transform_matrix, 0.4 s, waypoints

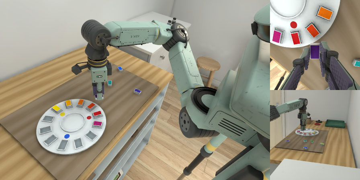R 602 105 91, 0 0 -100, 77 -63 0, 19. Base. Camera 274 431 543, 34 -66 -67, -82 -55 12
matrix: 0.634 0.773 0.003 0.602 0.773 -0.634 -0.002 0.105 0.000 0.004 -1.000 0.091; gripper: 0.019
base: 0.000 0.000 0.000

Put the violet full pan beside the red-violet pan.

matrix: 0.958 0.285 0.001 0.550 0.285 -0.958 0.007 0.190 0.003 -0.007 -1.000 0.083; gripper: 0.013
